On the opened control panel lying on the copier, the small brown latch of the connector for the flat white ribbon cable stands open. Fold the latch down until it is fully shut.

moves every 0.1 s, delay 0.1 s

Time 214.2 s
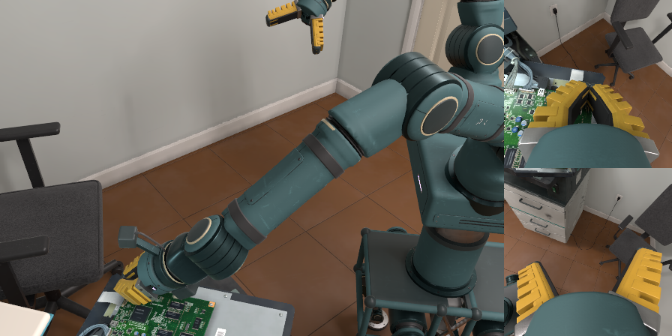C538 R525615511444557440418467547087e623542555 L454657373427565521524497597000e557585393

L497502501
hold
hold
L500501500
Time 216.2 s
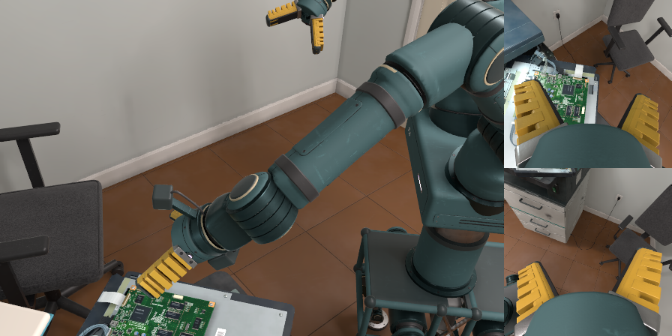C538 R525615511444557440418467547087e623542555 L469635368427565521524497597087e572566394

hold
hold
hold
hold
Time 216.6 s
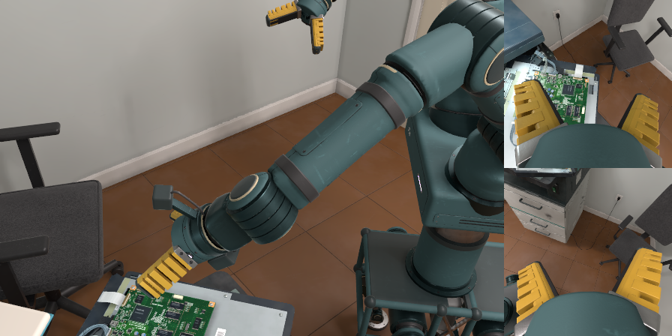C538 R525615511444557440418467547087e623542555 L470635368427565521524497597087e572566394

done
